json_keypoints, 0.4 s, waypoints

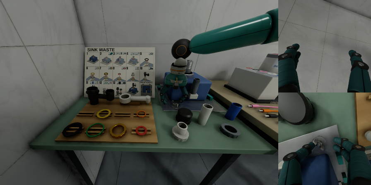R 455 -362 19, 0 -2 -100, 69 73 -1, 47, tips 0 -34 146, 12 31 147, -12 30 147. L 358 32 901, 91 40 -10, 0 -22 -97, 126, tips 0 75 145, 12 -74 147, -12 -74 147. Base. Head -27 29. Camera 187 -43 278, 78 -40 -48, -46 -89 0
{"right": {"points": [454.1, -360.2, 139.3, 431.5, -386.7, 19.6, 477.6, -338.0, 19.0], "thumb": [0.0, -33.7, 145.7], "index": [11.5, 30.6, 146.6], "middle": [-11.5, 30.3, 146.9]}, "left": {"points": [248.9, -15.3, 912.4, 358.0, 16.1, 829.7, 358.7, 48.8, 972.1], "thumb": [0.0, 75.1, 145.4], "index": [11.5, -74.1, 146.5], "middle": [-11.5, -74.1, 146.5]}, "base": [0.0, 0.0, 0.000], "head": [-0.474, 0.498]}

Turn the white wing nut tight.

{"right": {"points": [448.3, -346.9, 138.2, 429.2, -366.9, 18.4, 466.4, -328.4, 18.0], "thumb": [0.0, -27.7, 144.7], "index": [11.5, 30.4, 146.5], "middle": [-11.5, 30.2, 147.0]}, "left": {"points": [247.4, -13.6, 912.8, 356.7, 17.7, 830.2, 357.2, 50.5, 972.6]}, "base": [-0.1, 0.0, 0.000]}
